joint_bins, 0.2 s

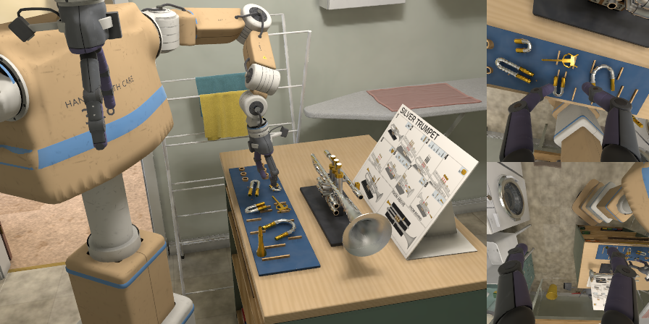R joints 163 26 -124 105 -84 61 27, 297 -259 568, 0 0 -100, -57 82 0, 126, tips 0 -74 146, 0 74 147. L joints 83 67 -124 124 -56 -32 -79, 249 402 127, 11 9 -99, 77 -64 3, 45, tips 0 31 146, 0 -30 146. Torso joints 716. Base. Camera 728 -716 784, -40 80 -44, 91 42 -6

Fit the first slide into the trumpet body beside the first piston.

127 128 128 128 129 127 129 255 128 128 128 128 128 128 91 124 130 133 152 91 102 90 128 128 128 128 128 128 129 128 128 128
